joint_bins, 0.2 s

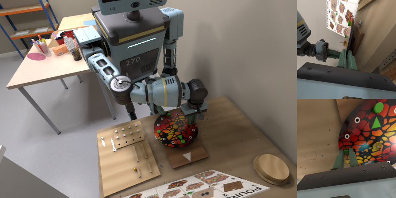R joints 101 1 -86 64 -102 88 -102, 546 33 52, 1 1 -100, -26 -97 -1, 17. L joints 24 4 -64 104 -80 -61 -13, 413 -47 34, 100 -8 0, 0 -1 -100, 6. Torso joints 447. Base. Camera 873 -361 685, -65 33 -69, 51 85 -8

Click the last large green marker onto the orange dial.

128 128 128 128 128 128 128 62 128 128 128 128 128 128 128 0 128 128 128 128
